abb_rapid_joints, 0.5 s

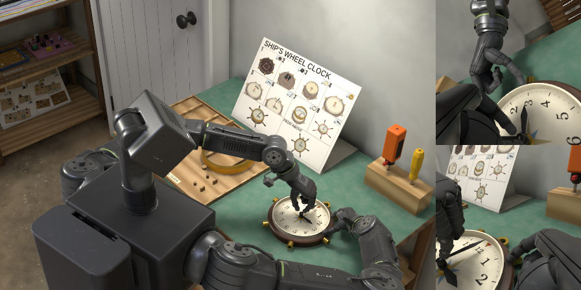R joints 64 55 -85 83 121 -27 0, 576 -188 833, -13 66 -74, 98 20 1, 39, tips 16 4 104, 15 76 106, 5 37 61, -8 34 54, -17 33 49. L joints 81 8 -96 69 92 -46 -14, 557 -101 858, 0 3 -100, -32 95 3, 1, tips 13 -29 104, 13 -50 105, 5 -37 62, -8 -34 55, -18 -33 50. Torso joints 679. Base. Camera -530 -652 2054, 61 48 -63, 61 -79 -1
T_ROB_R: MoveAbsJ [63.9,54.6,-85.3,82.9,121.4,-26.9,0.5], vmax, fine, tool0;
T_ROB_R: g_MoveTo 39.3;
T_ROB_R: Set_thumb [16.3,4.3,104.2];
T_ROB_R: Set_index [14.9,75.8,106.1];
T_ROB_R: Set_middle [5.3,36.7,60.6];
T_ROB_R: Set_ring [-8.0,33.8,54.4];
T_ROB_R: Set_little [-17.4,32.9,48.9];
T_ROB_L: MoveAbsJ [81.2,8.4,-95.6,68.6,92.3,-45.9,-14.4], vmax, fine, tool0;
T_ROB_L: g_MoveTo 1.3;
T_ROB_L: Set_thumb [12.8,-29.3,104.2];
T_ROB_L: Set_index [13.2,-49.6,105.2];
T_ROB_L: Set_middle [5.5,-36.7,62.3];
T_ROB_L: Set_ring [-8.0,-33.6,55.2];
T_ROB_L: Set_little [-17.9,-32.6,49.8];
Set_torso [678.9];
Set_base [0.0,0.0,0.0];

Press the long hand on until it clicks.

T_ROB_R: MoveAbsJ [63.8,54.1,-85.7,82.4,121.2,-27.0,0.5], vmax, fine, tool0;
T_ROB_R: g_MoveTo 40.1;
T_ROB_R: Set_thumb [12.6,4.1,104.2];
T_ROB_R: Set_index [13.0,76.8,105.9];
T_ROB_R: Set_middle [5.3,36.6,60.5];
T_ROB_R: Set_ring [-8.0,33.8,54.9];
T_ROB_R: Set_little [-17.2,32.9,49.3];
T_ROB_L: MoveAbsJ [76.3,-1.1,-84.2,44.5,109.9,-66.6,-66.7], vmax, fine, tool0;
T_ROB_L: g_MoveTo 0.0;
T_ROB_L: Set_thumb [12.8,-35.4,104.5];
T_ROB_L: Set_index [14.7,-42.2,105.6];
T_ROB_L: Set_middle [5.6,-36.7,62.2];
T_ROB_L: Set_ring [-9.0,-33.7,55.4];
T_ROB_L: Set_little [-17.9,-32.6,50.9];
Set_base [0.0,0.1,0.0];
